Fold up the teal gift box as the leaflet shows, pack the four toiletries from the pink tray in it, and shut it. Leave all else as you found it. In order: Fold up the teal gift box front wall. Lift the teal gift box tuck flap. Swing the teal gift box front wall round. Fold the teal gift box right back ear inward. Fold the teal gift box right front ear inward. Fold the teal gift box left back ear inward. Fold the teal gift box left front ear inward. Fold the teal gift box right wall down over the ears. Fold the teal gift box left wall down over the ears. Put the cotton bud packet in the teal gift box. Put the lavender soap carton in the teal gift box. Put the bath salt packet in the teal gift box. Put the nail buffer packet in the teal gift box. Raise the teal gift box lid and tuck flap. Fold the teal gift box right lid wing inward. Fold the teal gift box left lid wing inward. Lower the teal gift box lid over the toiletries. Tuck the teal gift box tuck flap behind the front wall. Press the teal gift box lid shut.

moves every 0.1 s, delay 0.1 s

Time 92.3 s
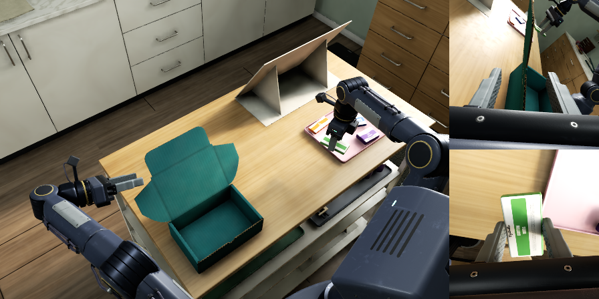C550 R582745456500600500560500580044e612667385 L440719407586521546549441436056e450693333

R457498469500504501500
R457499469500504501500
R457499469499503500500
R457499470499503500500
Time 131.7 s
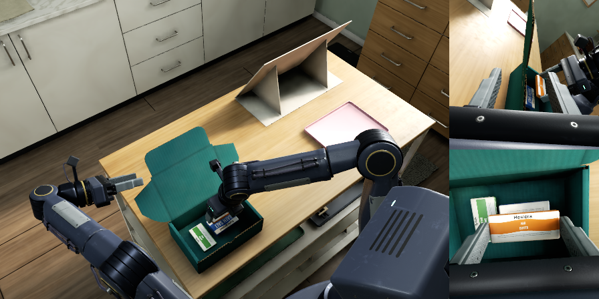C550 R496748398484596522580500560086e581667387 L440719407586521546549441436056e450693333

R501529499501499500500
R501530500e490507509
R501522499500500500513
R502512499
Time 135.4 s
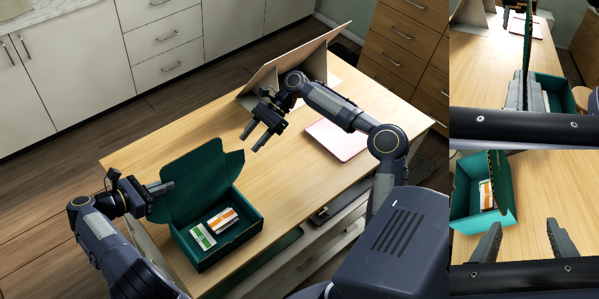C550 R512731449439558446443515581055e599699420 L463716401579525555559486421002e464671313

R496499504500497502500 L500500499500500500500
hold
hold
L500500499
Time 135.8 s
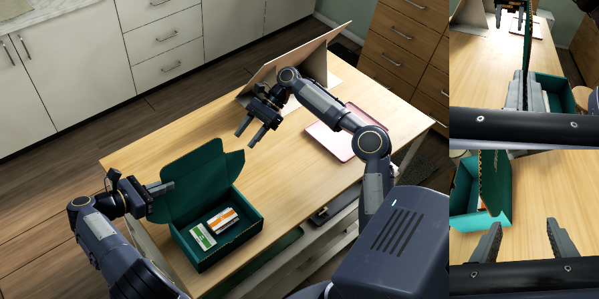C550 R511731450439557444440514579055e596701422 L463716401579525555560486421002e464671313

hold
hold
R500499498
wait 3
R489499490
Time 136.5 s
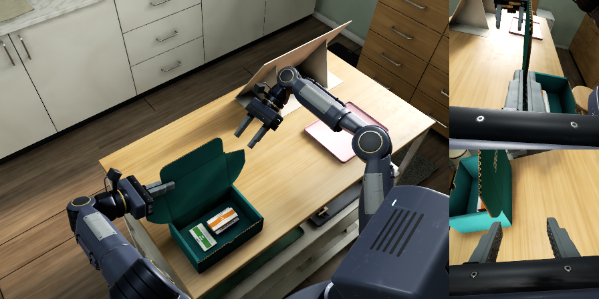C550 R511730450439557444440514579055e596701421 L463716401579525555560486421002e464671313

R479499481501500501500
R481498475
R492497473
R500496471
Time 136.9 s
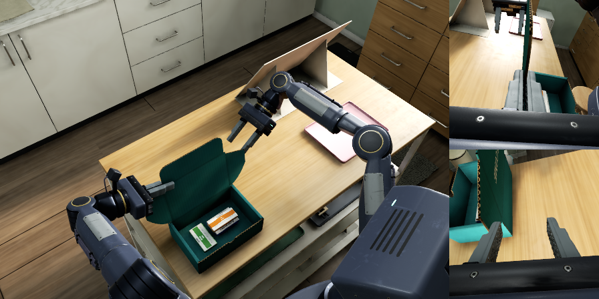C550 R505730442439557445440513579055e597697419 L463716401579525555560486421002e464671313

R504495468
R502495466
R495495465499500500496
R486497469
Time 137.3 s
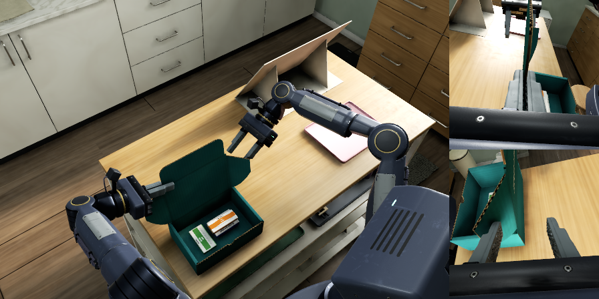C550 R505729429439557445441513579055e604690414 L463716400580525554558486420002e464671314

R480498475500500500460
R475500483500500500460
R475501493500500500466
R484501499
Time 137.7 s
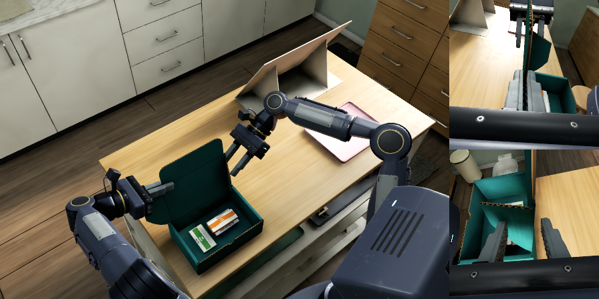C550 R496728420439557445440513579027e599689414 L463716400579525555559486421002e464671313

hold
R500499499
R500499499500500500485
hold
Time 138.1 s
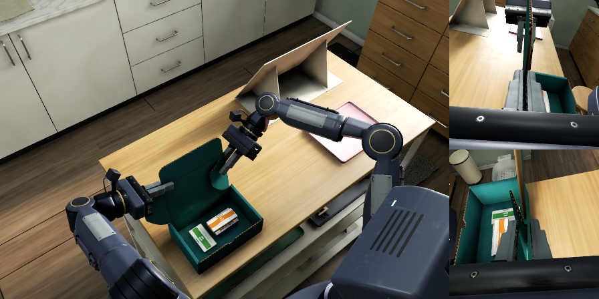C550 R494729420439557445440513579009e597689414 L463716401579525555560486421002e464671313

hold
hold
hold
hold
L501500501500500500518
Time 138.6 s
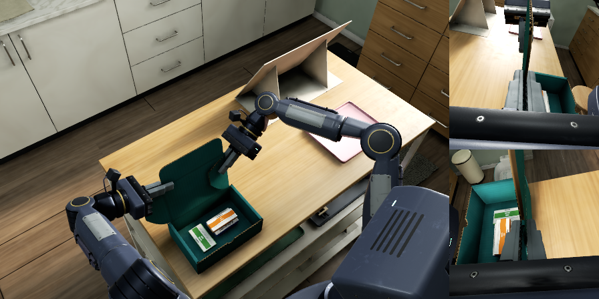C550 R494729420440557443439514578006e597690415 L463716401580525555559486421002e464671313

hold
hold
hold
hold
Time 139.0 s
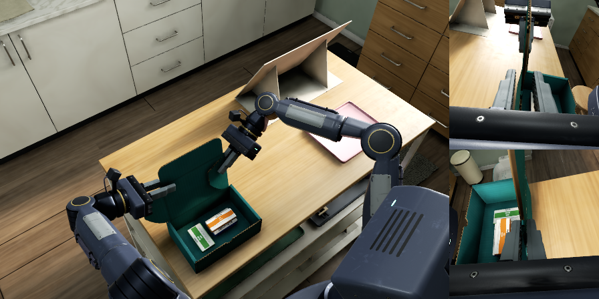C550 R493729420439557444440514579006e597690415 L463716401580525555559486421020e464671314

L501499499
L491499493499500502508
L473499482498501505500
L461499478497501508511
L459500484496501509500
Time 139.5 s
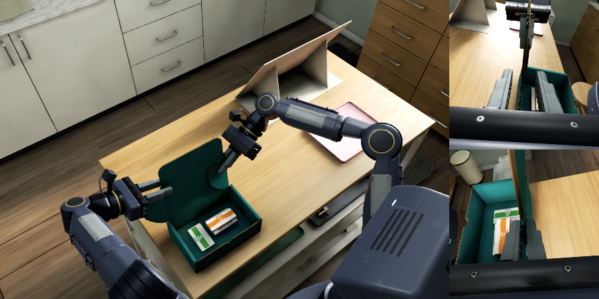C550 R493729420439557444440514579006e597690415 L456716396579530554559488421035e462672313

L465502495495502509514
L469506505494502509500e489517523
L479513509494501508500
L490521506493501509500
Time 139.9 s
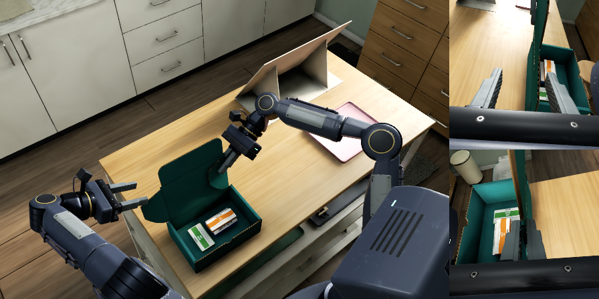C550 R493729420439557444440514579006e597690415 L441718395575545549559489420053e458678320

L500525500494501508500
L509524493496501507500
L517518487497500504500
L523507483499500502500
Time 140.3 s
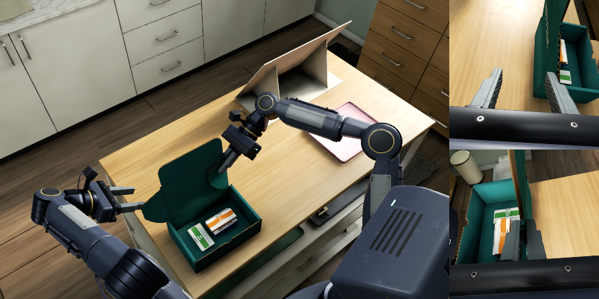C550 R493729420439557444440514579006e597690415 L442728395570556544559489420053e460676319

L529501484
L534498489500500500503
L536498498
L534498506
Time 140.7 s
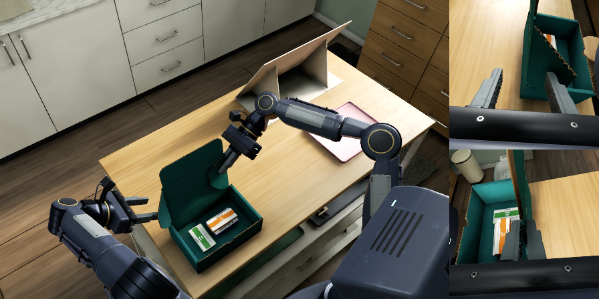C550 R494729420440557443439514578006e597690415 L452729390570556544560489420053e465670313

L528498514500501500461
L520499522
L511500520
L504500510
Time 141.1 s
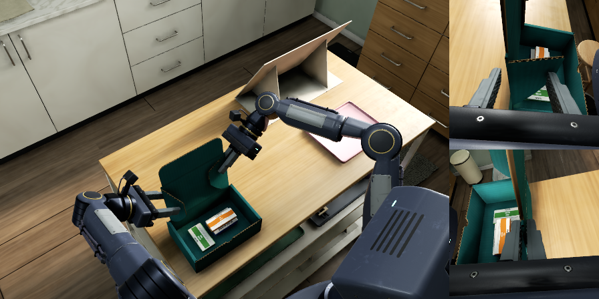C550 R493729421439557444440514579006e597690414 L464729397570557544559489420056e469668314

hold
hold
L501499499500500501476
hold
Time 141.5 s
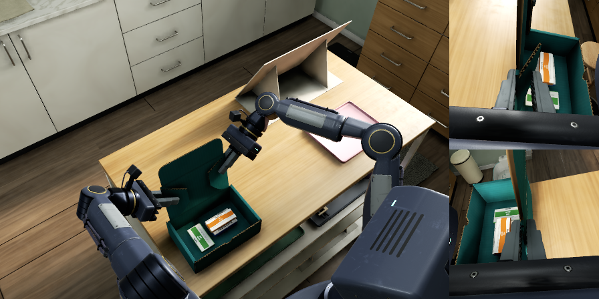C550 R493729420440557444439514578006e597690415 L464729398570556544559489420009e469669314

hold
R500500500
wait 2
R500500500500502500540
R500500500500502500540
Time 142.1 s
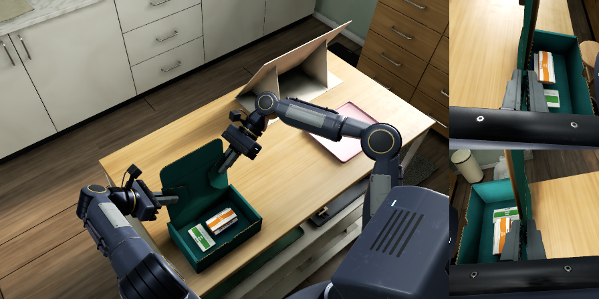C550 R494729420440557444439513578006e597690415 L464729398570557543558488420006e469669315

R500500500500502500540
R500500500500502500540
R500499499500501500532
hold
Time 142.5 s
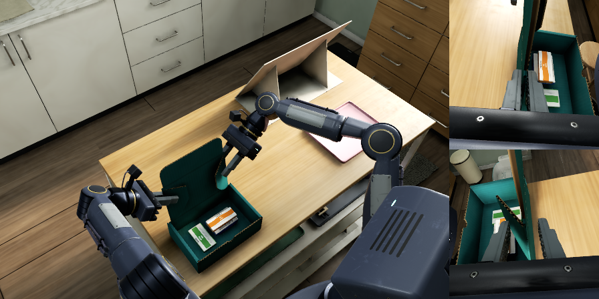C550 R493729420439557444440513579049e597690414 L464729398570557543559489420006e469669314

hold
hold
R507499498503500503500 L502500498503499502500e504497498
R518500496509500507500 L504500494507499506500
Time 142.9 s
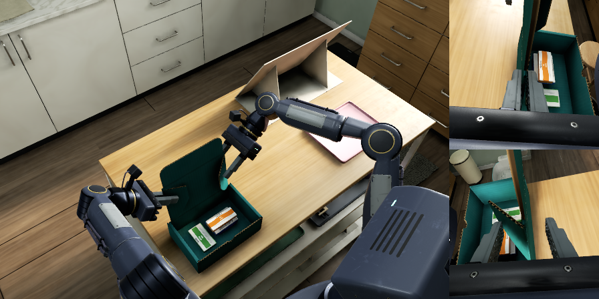C550 R494729420439557445440511579052e599689414 L464729398570556545559490420006e470668314

R527500497513500509500 L507499491511500509500
R532500501513500510500 L508500489512500510500
R532500507512500509500 L507501490512500509500
R531499511511500508500 L507501491511500509500
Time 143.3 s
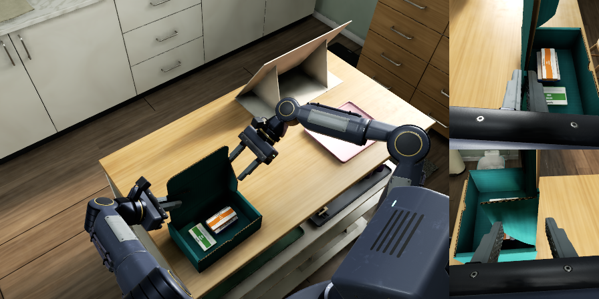C550 R505729421431557455440491579052e611685409 L467729394563557553560509420006e473665307

R523494514511501505500 L505501493508500507500
R512485514512503500500
R499474512513504495500 L501500498501501501500
R490466510514505492500
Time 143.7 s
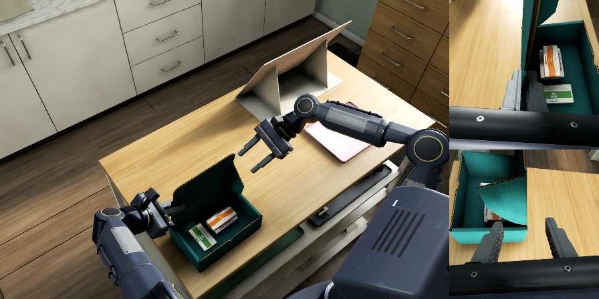C550 R512723427428562469443473578052e618679400 L469729393558556559558521422006e475663300

R485461508514506490500
R483461507513507490500 L500500499500500500500
R482463504514507490500
R481468497514507489500
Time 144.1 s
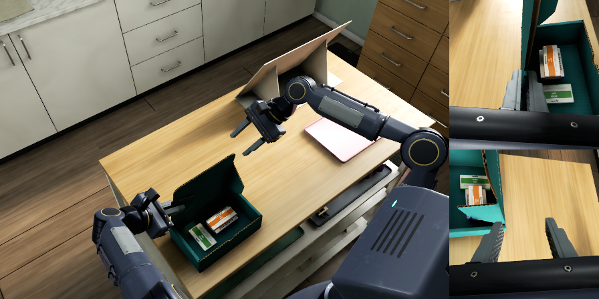C550 R505707430437577489446466577052e608672395 L469729393558556559558522421006e475663300

R478475488514507490500
R475483479514507490500
R472490474514507490500
R470495474514507490500
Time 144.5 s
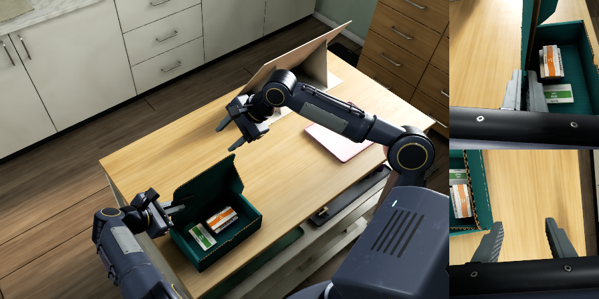C550 R496700424448585509447460575052e599668391 L469729393558556559558522421006e475663300

R468498475514507490500
R467499474514507490500
R472500474512506491500
R478502473510504492500
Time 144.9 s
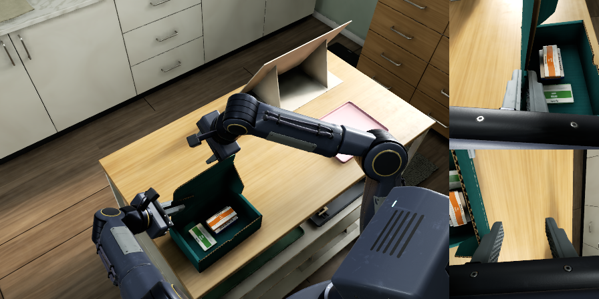C550 R481699412465587533448452571052e577667385 L469729393558556559558521421006e475663300

R487504472507503495500
R496505469
R505509471
R511513474500500500500e511496498
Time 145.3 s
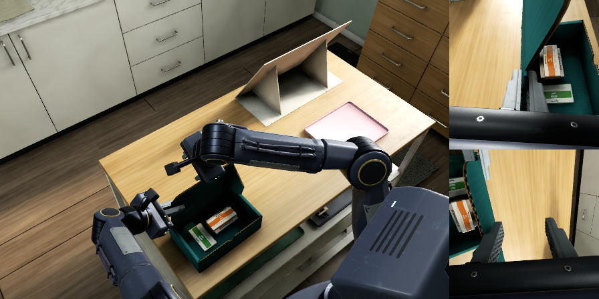C550 R478702400470586540448450569051e573665380 L469729392559556558557522421006e475663300

R512519478
R511524481
R508527486
R505528491
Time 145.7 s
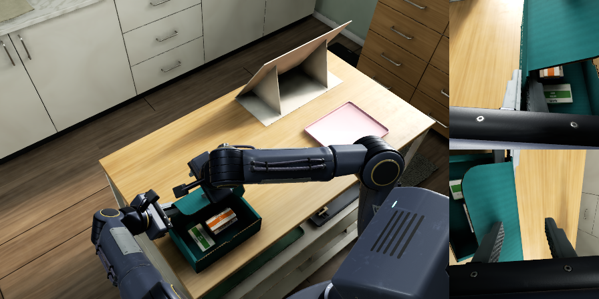C550 R482710394469586541448449569051e578664379 L469730392559557558556523420006e475663300

R504524495 L500498502
R503513497
R502504499499500499497
hold
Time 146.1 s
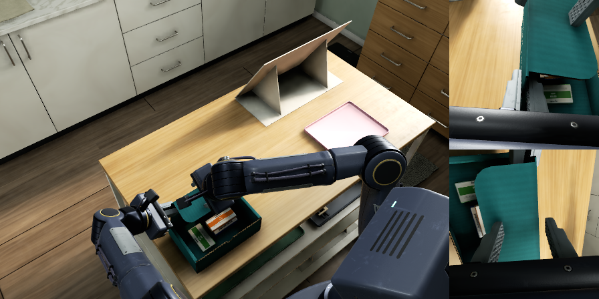C550 R483716393470586540448450569052e578664380 L468730392559556558557522421006e475663300

hold
hold
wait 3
L502499500500499500534
hold
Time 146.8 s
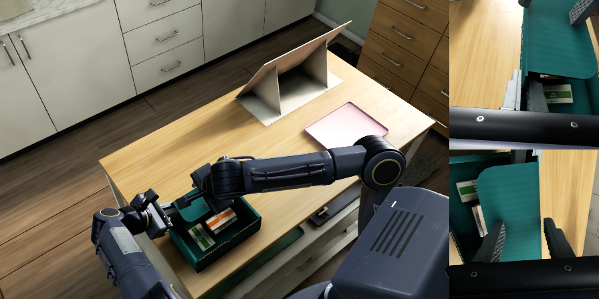C550 R483716393470587540448450569048e578664380 L468730392559556558557522421006e475663300

hold
hold
L501499500
hold
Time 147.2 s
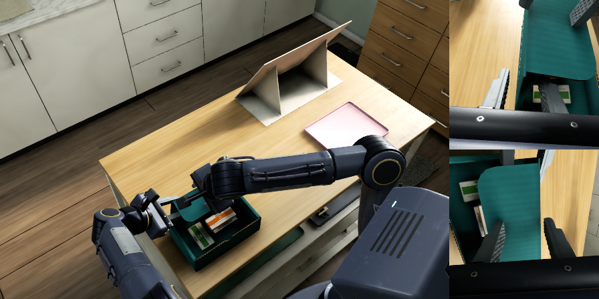C550 R483716392470587540448450569048e578664380 L468729392558556559558522421040e475663300

L500502498498503498514
L498506494494508496500
L495509491490511494515
L494511490489513494500
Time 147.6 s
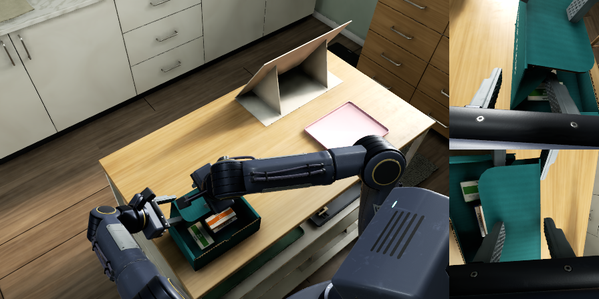C550 R483716392470587540448450569048e578664380 L467732390567557548551512415068e472665306

L495512491491514495513
L496515492493515496500
L497519493496515498511
L497523495499516499500
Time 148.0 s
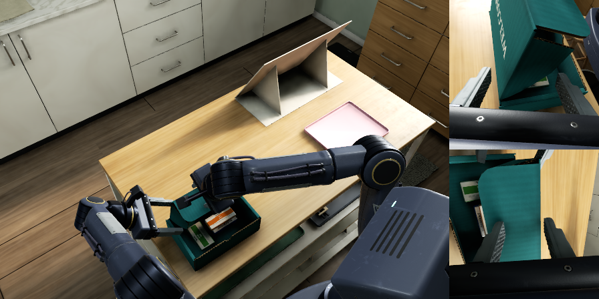C550 R483716392470587540448451569048e578664380 L465739387578557526532500405092e465672317

L497527496500517500503
L497531497500515500500e489521528
L499530496500510500500
L503524494500505500500
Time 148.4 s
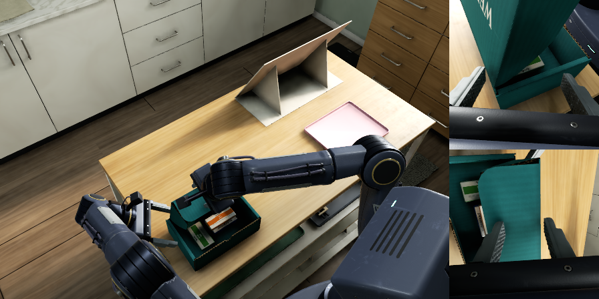C550 R483716392470587540448451569048e578664380 L463751385582557509511500401095e460680328

R504506496500500501497 L504516494500502501500
R509517489500500501497
R513525485 L503502498
R513528484
